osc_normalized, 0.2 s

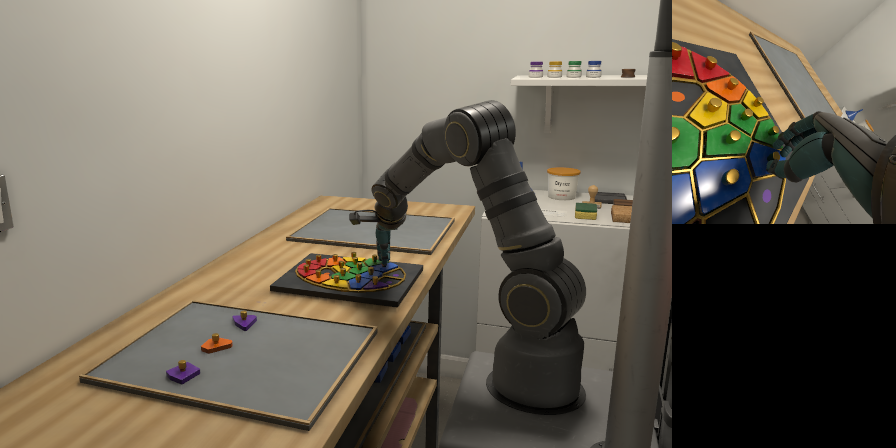R 410 -352 47, -1 -2 -100, 32 -95 2, 15, tips 13 25 105, 20 53 105, 5 53 105. Base. Camera 37 919 512, 34 -90 -28, -94 -35 -2

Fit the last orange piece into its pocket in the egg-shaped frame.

[0.023, 0.057, 0.068, 0.000, 0.000, 0.000, 0.18, 0.000, -0.023, 0.000, 0.000, 0.020, 0.000, 0.000, 0.022, 0.000, 0.000, 0.000, 0.000]
